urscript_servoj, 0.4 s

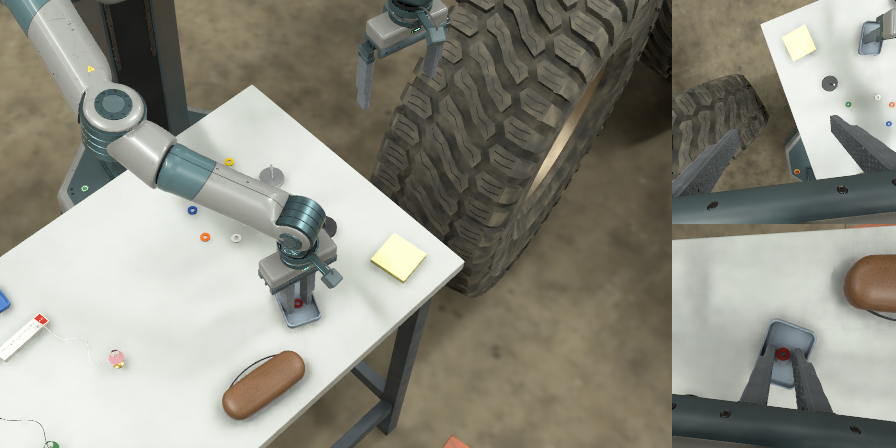R joints 83 6 -95 42 -90 80 -144, 789 -78 16, 0 1 -100, 0 -100 -1, 25. L joints 111 34 -96 87 -73 97 -127, 652 204 303, 0 0 -100, 0 -100 0, 128. Torso joints 733. Camera 1465 -525 1519, -43 33 -84, 55 84 5
servoj([1.4481, 0.1012, -1.6624, 0.7281, -1.5722, 1.4044, -2.5095]) # right
rq_move(206) # right
servoj([1.9307, 0.5916, -1.6705, 1.5185, -1.2818, 1.6869, -2.2125]) # left
rq_move(0) # left
set_torso([0.733])

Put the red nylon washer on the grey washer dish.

servoj([1.4748, 0.1112, -1.6570, 0.7544, -1.5645, 1.4300, -2.4952]) # right
